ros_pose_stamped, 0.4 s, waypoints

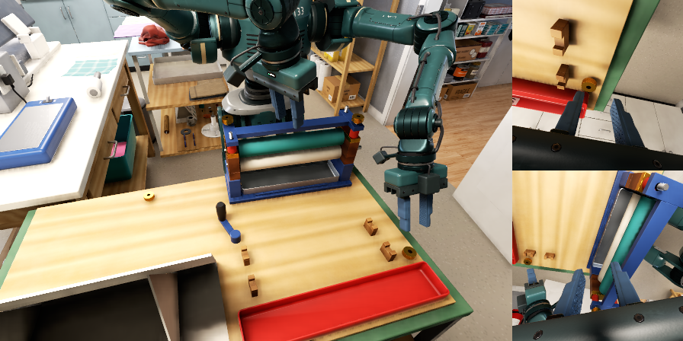R 493 -89 276, -12 23 -97, -89 -45 0, 36. L 662 148 80, 48 0 -88, 0 100 0, 37. Base. Camera 934 -265 548, -73 18 -66, 25 97 -1
right_pose: {position: {x: 0.4929, y: -0.0891, z: 0.2755}, orientation: {x: -0.844, y: 0.520, z: 0.110, w: 0.067}}
right_gripper: {position: 0.0360}
left_pose: {position: {x: 0.6620, y: 0.1475, z: 0.0803}, orientation: {x: 0.002, y: 0.969, z: 0.002, w: 0.247}}
left_gripper: {position: 0.0373}
base: {forward: 0.0000, left: 0.0000, turn_left: 0.000}

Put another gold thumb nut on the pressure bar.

right_pose: {position: {x: 0.4927, y: -0.0889, z: 0.2756}, orientation: {x: -0.845, y: 0.520, z: 0.110, w: 0.067}}
left_pose: {position: {x: 0.6906, y: 0.1319, z: 0.0658}, orientation: {x: 0.001, y: 0.958, z: -0.001, w: 0.285}}
